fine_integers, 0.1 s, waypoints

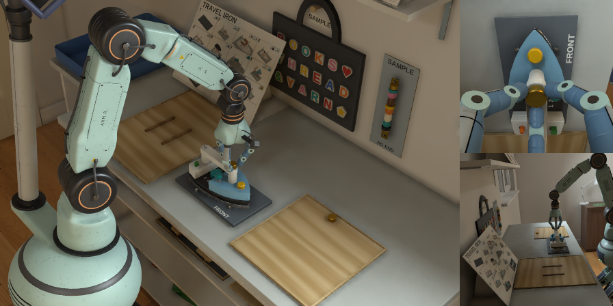R 360 -87 139, 1 0 -100, -85 52 -1, 23, tips 0 -19 147, 17 9 147, -17 10 146. Base. Camera -560 -1107 1261, 52 58 -62, 75 -66 0
36014,-8683,13875,-15332,27353,-45,2285,0,-1939,14714,1733,914,14722,-1669,966,14635,0,0,0

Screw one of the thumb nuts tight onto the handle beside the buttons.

35988,-8651,13890,-7279,30521,-28,541,0,-1075,14383,713,386,14206,-888,468,14281,-19,0,1
